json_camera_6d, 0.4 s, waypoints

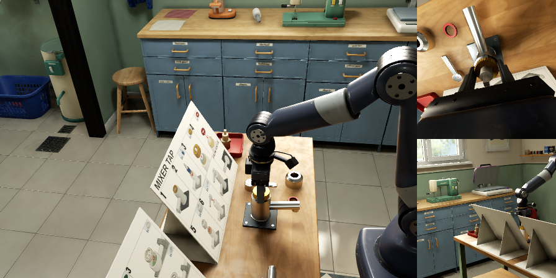R 154 156 1063, 7 82 57, -20 57 -80, 49. Camera 1649, -6 -82 -58
{"arm": {"position": [0.154, 0.156, 1.063], "rotation": [0.977, 0.056, -0.206, -0.200, 0.569, -0.798], "gripper": 0.049}}

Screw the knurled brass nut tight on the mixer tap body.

{"arm": {"position": [0.154, 0.154, 1.064], "rotation": [0.487, 0.467, -0.738, -0.870, 0.335, -0.362], "gripper": 0.039}}
